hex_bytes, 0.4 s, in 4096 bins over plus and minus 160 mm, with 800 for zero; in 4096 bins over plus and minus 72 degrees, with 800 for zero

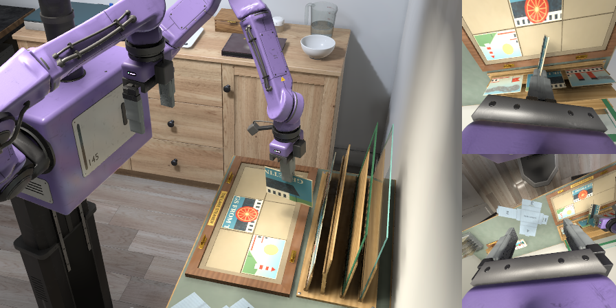R -155 564 902, 0 100 0, 45 0 89, 94. L 141 900 1126, 8 100 -3, 54 -2 84, 1. Base. Camera 1068, -1 59 81, 100 1 0

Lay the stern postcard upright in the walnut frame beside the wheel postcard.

8008008008008008000009C2A298BC80C7C0453FFF800800800
